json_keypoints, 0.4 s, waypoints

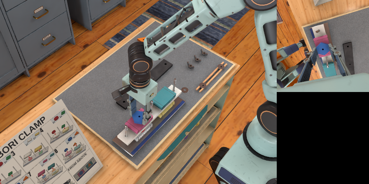R 408 170 136, 0 0 -100, 100 0 0, 44. Base. Camera -1 648 1064, 40 -47 -79, -75 -66 0
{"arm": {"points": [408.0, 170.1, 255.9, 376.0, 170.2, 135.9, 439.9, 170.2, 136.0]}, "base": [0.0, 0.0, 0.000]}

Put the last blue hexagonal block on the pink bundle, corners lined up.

{"arm": {"points": [408.9, 169.4, 246.9, 381.7, 169.5, 126.9, 436.2, 169.5, 126.9]}, "base": [0.0, 0.1, 0.000]}
